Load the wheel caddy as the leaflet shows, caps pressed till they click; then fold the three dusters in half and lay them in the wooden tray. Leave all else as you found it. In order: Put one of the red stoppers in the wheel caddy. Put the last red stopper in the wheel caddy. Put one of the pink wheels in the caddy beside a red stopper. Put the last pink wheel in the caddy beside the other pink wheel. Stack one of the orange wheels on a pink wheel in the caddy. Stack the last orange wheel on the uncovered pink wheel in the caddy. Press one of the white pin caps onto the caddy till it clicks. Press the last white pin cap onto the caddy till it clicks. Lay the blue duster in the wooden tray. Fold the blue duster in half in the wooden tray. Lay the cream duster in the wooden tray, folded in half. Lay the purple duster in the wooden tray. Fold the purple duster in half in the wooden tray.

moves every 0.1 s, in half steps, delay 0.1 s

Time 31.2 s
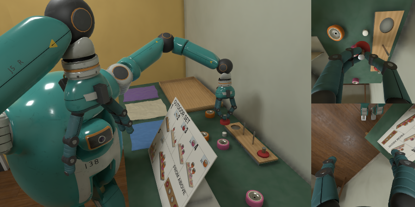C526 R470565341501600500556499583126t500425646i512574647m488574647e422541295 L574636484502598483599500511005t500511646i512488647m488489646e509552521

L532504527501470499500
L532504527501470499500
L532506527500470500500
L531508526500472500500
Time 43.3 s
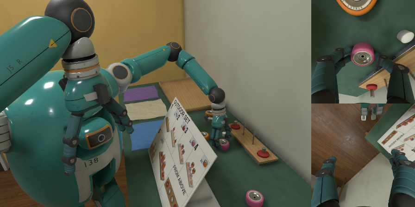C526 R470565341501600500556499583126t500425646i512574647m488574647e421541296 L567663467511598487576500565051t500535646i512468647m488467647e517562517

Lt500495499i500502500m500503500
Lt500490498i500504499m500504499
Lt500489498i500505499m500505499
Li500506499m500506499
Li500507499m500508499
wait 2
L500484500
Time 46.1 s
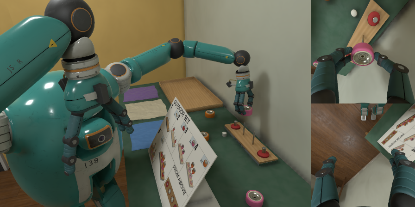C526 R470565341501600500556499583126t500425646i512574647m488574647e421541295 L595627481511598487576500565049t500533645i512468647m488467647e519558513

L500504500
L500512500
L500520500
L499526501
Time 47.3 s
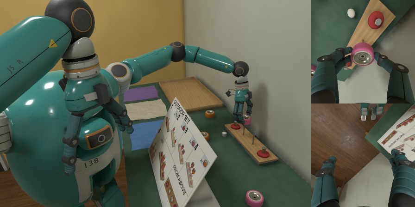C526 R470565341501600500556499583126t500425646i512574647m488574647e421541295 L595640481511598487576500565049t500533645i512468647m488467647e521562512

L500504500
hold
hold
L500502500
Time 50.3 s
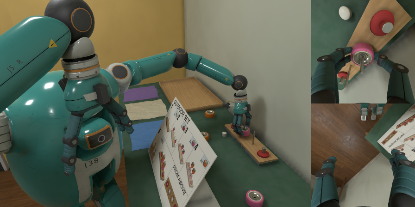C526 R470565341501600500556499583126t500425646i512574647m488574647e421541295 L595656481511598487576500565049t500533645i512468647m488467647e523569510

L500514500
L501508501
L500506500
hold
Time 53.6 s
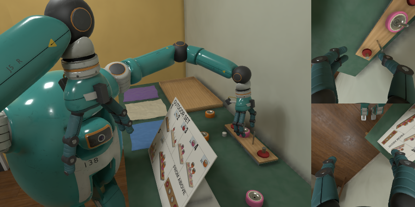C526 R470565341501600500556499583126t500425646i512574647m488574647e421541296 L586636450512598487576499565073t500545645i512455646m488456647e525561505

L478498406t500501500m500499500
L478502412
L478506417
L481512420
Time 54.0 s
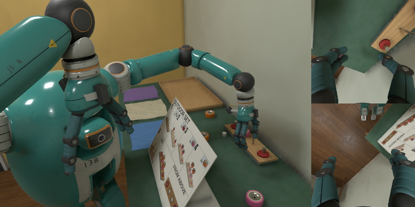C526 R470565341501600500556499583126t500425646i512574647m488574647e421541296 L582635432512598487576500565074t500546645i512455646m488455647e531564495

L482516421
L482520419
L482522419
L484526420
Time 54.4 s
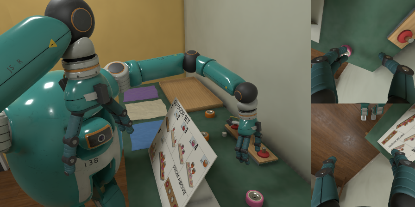C526 R470565341501600500556499583126t500425646i512574647m488574647e421541296 L577639412511598487576500565074t500546645i512455646m488455647e535568483

L484530420t500501500i500499500m500499500
L486528430
L489524441e505512447
L493518458
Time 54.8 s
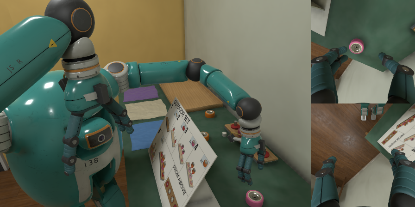C526 R470565341501600500556499583126t500425646i512574647m488574647e421541296 L574645395511598487576500565075t500547645i512455646m488455647e538573470

L493514472
L498506487
L498502496
L500500500
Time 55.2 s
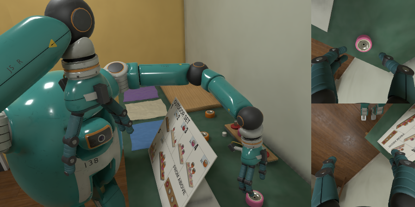C526 R470565341501600500556499583126t500425646i512574647m488574647e421541296 L573648389512598487576500565075t500547645i512454646m488454647e538574463

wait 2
L501506501
L501514501
L501524501
L503528500t500499500i500501500m500501500
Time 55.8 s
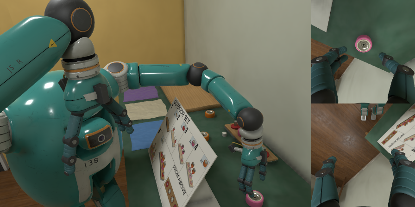C526 R470565341501600500556499583126t500425646i512574647m488574647e421541296 L573649389512598487576500565076t500547645i512454646m488454647e538575463

L503532500
L501532501m500500499
L500532500t500496500i500503500m500503500
L500532500t500497500
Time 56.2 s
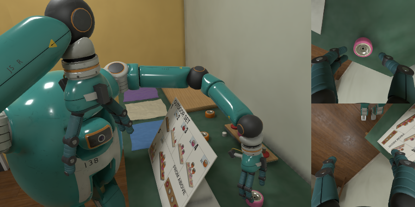C526 R470565341501600500556499583126t500425646i512574647m488574647e421541296 L573656389511598487576500565074t500546645i512455646m488455647e538579462

L500528500t500496500i500503500m500503500
L500524500t500499500i500501500m500501500
L500518500i500501500m500501500
L500512500
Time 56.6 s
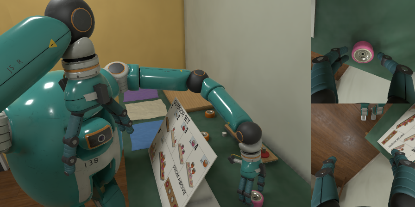C526 R470565341501600500556499583126t500425646i512574647m488574647e421541296 L573662389511598487576500565068t500543645i512457646m488458646e537582461

L500506500
L500502500
hold
hold
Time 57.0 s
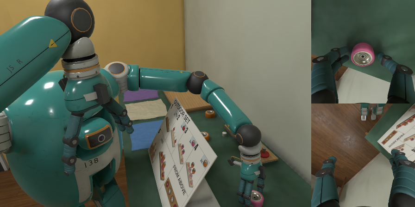C526 R470565341501600500556499583126t500425646i512574647m488574647e421541296 L573663389512598487576500565068t500543645i512458646m488458647e537583461

hold
Lt500496500i500504500m500504500
Lt500495500i500505500m500505500
Lt500495500i500505500m500505500
Lt500495500i500505500m500505500
Lt500495500i500505500m500505500
Lt500495500i500505500m500505500
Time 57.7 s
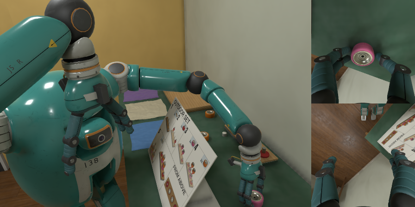C526 R470565341501600500556499583126t500425646i512574647m488574647e421541296 L573663389512598487576500565058t500538645i512463646m488463647e537583461

Lt500495500i500505500m500505500
Lt500501500i500505500m500501500
Lt500501500i500505500
Lt500497500i500501500m500502500
Lt500492499i500502500m500505499
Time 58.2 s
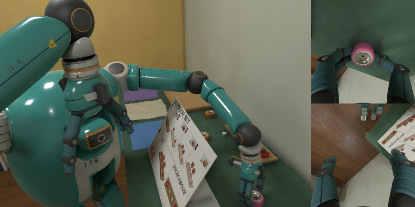C526 R470565341501600500556499583126t500425646i512574647m488574647e421541296 L573663389512598487576500565050t500535646i512468647m488467647e537583461

Lt500488498i500505499m500507499
Lt500490498
Lt500490498i500507499m500508499
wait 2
L500482500
L501462501
L503438506
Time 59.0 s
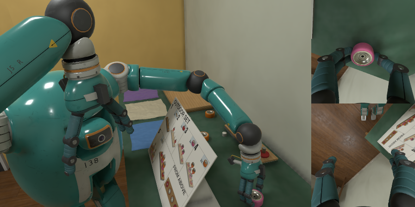C526 R470565341501600500556499583126t500425646i512574647m488574647e421541295 L573662389511598487576500565049t500533645i512468647m488467647e537582461

L503430508
L508436515
L510452525
L516460542
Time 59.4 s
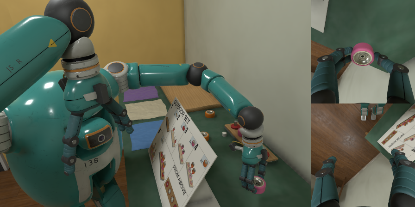C526 R470565341501600500556499583126t500425646i512574647m488574647e421541296 L575648392512598487576500565049t500533645i512468647m488467647e538575465

L521462557
L529468572
L530472582
L534474588
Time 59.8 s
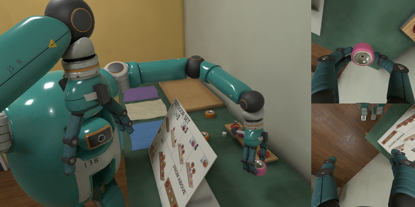C526 R470565341501600500556499583126t500425646i512574647m488574647e421541296 L579641402512598486576500565049t500533645i512468647m488467647e537571475

L534478591
L534484593e484480553
L532490589e484482547
L529492584
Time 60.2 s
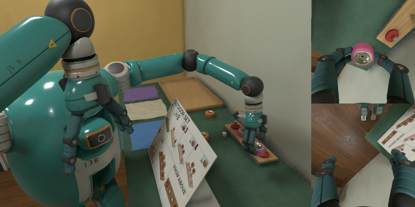C526 R470564341501600500556499583126t500425646i512574647m488574647e421541296 L587636424511598486576500565049t500533645i512468647m488467647e534567487

L525500580
L526500578
L525502580
L525502580
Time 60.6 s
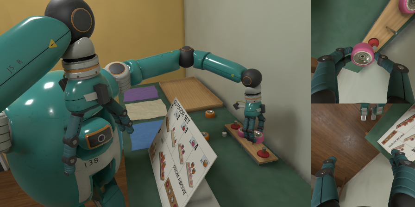C526 R470565341501600500556499583126t500425646i512574647m488574647e421541296 L592635442511598487576500565049t500533645i512468647m488467647e530565496

L525502577
L523506567
L519508553
L516510536
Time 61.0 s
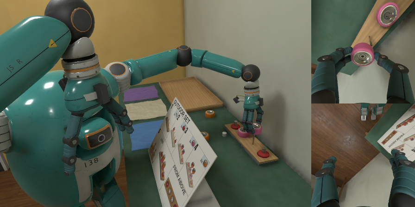C526 R470565341501600500556499583126t500425646i512574647m488574647e421541296 L597636457511598486576500565049t500533645i512468647m488467647e528565502

L511510524501500499500
L505508513
L502502504
hold
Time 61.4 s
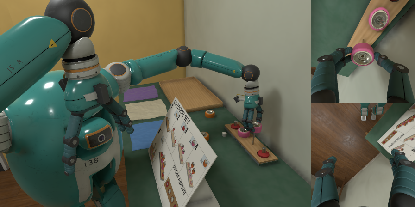C526 R470565341501600500556499583126t500425646i512574647m488574647e421541296 L599638462512598487576500565049t500533645i512468647m488467647e527566503

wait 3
L500500497
hold
hold
L500498500
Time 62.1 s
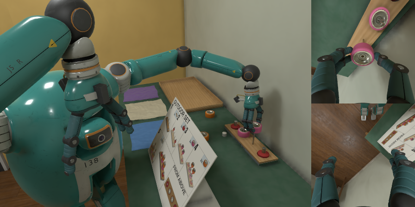C526 R470565341501600500556499583126t500425646i512574647m488574647e421541296 L599638461512598487576500565049t500533645i512468647m488467647e527566502

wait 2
L501502501
L501506501
L501510501
L500512503
L500512503
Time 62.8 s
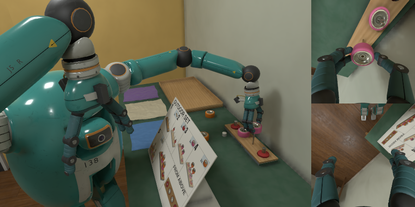C526 R470565341501600500556499583126t500425646i512574647m488574647e421541296 L599639461512598487576500565049t500533645i512468647m488467647e528566502

L501512501
L500514500
L500514500
L500518500
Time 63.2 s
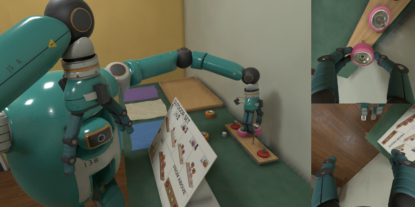C526 R470565341501600500556499583126t500425646i512574647m488574647e421541296 L599641462512598487576500565049t500533645i512468647m488467647e528567502

L500514500
L500514500
L500512500
L501512501
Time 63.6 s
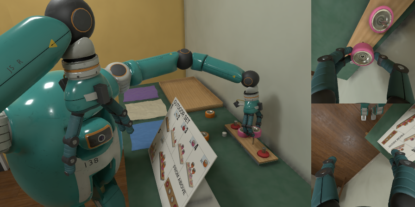C526 R470565341501600500556499583126t500425646i512574647m488574647e421541296 L599645462512598487576500565049t500533645i512468647m488467647e528569502

L501510501
L500508500
hold
L500502500
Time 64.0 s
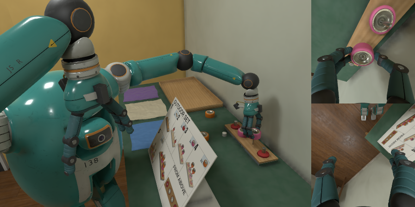C526 R470565341501600500556499583126t500425646i512574647m488574647e421541296 L599647462512598487576500565049t500533645i512468647m488467647e528570501

hold
hold
hold
L500504500
L500508500
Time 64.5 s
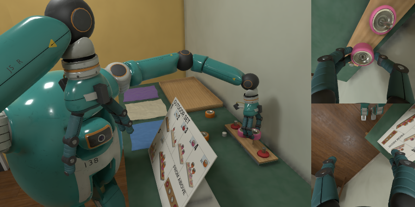C526 R470565341501600500556499583126t500425646i512574647m488574647e421541296 L599647462512598487576500565049t500533645i512468647m488467647e528570501

L501514501
L500520500
L500524500
L500524500
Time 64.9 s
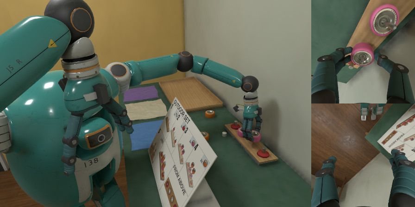C526 R470565341501600500556499583126t500425646i512574647m488574647e421541296 L599651462512598487576500565049t500533645i512468647m488467647e529571501

L500520500
L500520500
L500518500
L500518500
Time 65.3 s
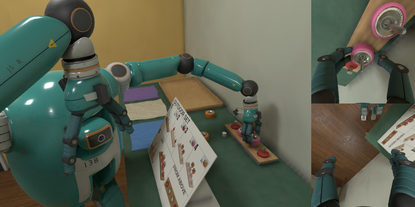C526 R470565341501600500556499583126t500425646i512574647m488574647e421541296 L599655462512598487576500565049t500533645i512468647m488467647e529573500

L501512501
L500508500
hold
hold
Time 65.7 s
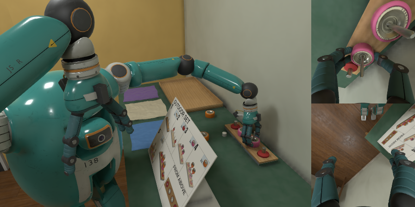C526 R470565341501600500556499583126t500425646i512574647m488574647e421541296 L599658462512598487576500565049t500533645i512468647m488467647e529575499

Lt500493499i500506499m500506499
Lt500498500i500502500m500502500
Lt500501500i500499500m500499500
Lt500502500i500498500m500498500
Lt500503500i500496500m500496500
Lt500504500i500495500m500495500
Lt500510500i500490500m500491500
Lt500508500
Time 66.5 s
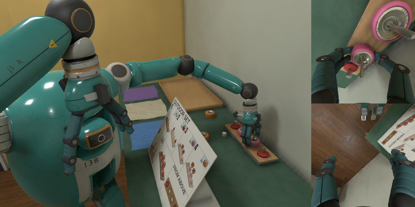C526 R470565341501600500556499583126t500425646i512574647m488574647e421541296 L599658462512598487576500565054t500536646i512466647m488464647e529575499

Lt500506500
hold
hold
hold
L500478500
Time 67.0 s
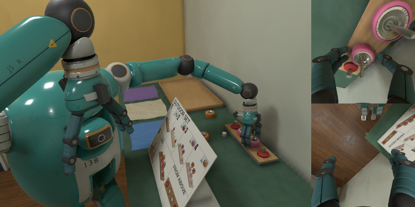C526 R470565341501600500556499583126t500425646i512574647m488574647e421541296 L599658462512598487576500565071t500545646i512457647m488456647e529575499

L501454501t500501500i500499500m500499500
L501430501
L497422500
L493436502i500499500
